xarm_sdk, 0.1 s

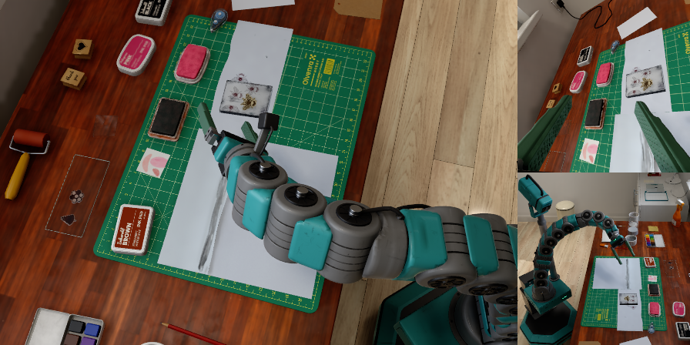R 575 354 942, 85 -16 -51, -48 -64 -60, 80. Camera 121 502 1794, 36 -16 -92, -49 -87 -4
arm.set_servo_cartesian([575.3, 354.3, 942.5, -130.2, -38.1, -73.2])
arm.set_gripper_position(850)

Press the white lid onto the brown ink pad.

arm.set_servo_cartesian([597.5, 369.1, 927.7, -132.5, -44.2, -70.7])
